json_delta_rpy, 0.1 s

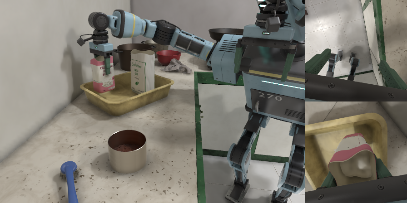R 501 -692 151, 0 0 -100, -12 -99 0, 59. L 496 -57 258, 0 0 -100, 0 -100 0, 110. Camera 1136 47 439, -73 -53 -42, -59 81 0

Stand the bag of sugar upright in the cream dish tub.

{"right": {"position": {"x": -2.1, "y": -3.7, "z": -12.6}, "rotation": {"roll": 0.0, "pitch": 0.0, "yaw": -0.8}, "grip": 0.50}, "left": {"position": {"x": 0.0, "y": -0.1, "z": 0.0}}}
